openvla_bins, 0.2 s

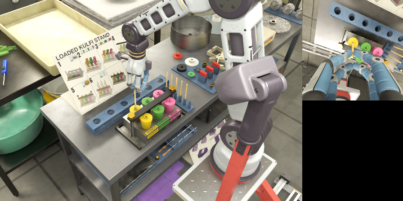R -50 -55 1109, -1 72 70, 39 -64 66, 1, tips 19 -8 146, 18 9 146, -18 6 146, -18 -6 146. Camera 992, 0 -71 -70

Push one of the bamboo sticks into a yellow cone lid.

128 140 141 128 128 128 0 128 128 128 128 128 128 128 128 128 128 128 128
